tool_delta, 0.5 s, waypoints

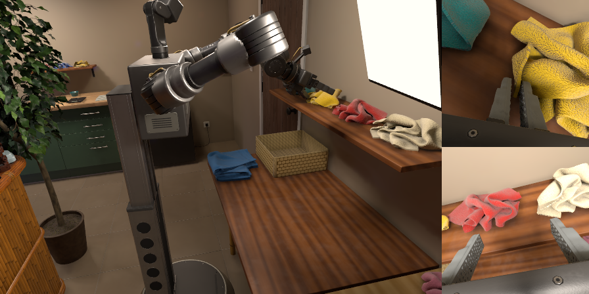R 341 230 995, 87 47 16, 18 0 -98, 88. L 407 367 1437, 65 67 36, 49 0 -87, 13. Base. Camera 822, -2 40 92, 100 6 0

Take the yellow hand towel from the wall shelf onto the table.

R500500500 L500504500500500500488 B500500500
